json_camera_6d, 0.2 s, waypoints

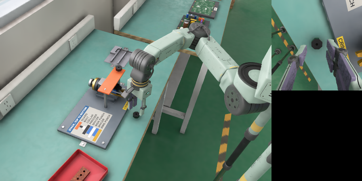R 6 72 980, -7 70 71, -71 -54 46, 42. Base. Camera 806, 6 -70 -71
{"arm": {"position": [0.006, 0.072, 0.980], "rotation": [-0.705, 0.470, -0.530, -0.706, -0.536, 0.463], "gripper": 0.042}, "base": [0.000, 0.000, 0.000]}

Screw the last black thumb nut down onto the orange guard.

{"arm": {"position": [0.005, 0.072, 0.981], "rotation": [-0.696, 0.478, -0.536, -0.715, -0.530, 0.455], "gripper": 0.042}, "base": [0.000, 0.000, 0.000]}
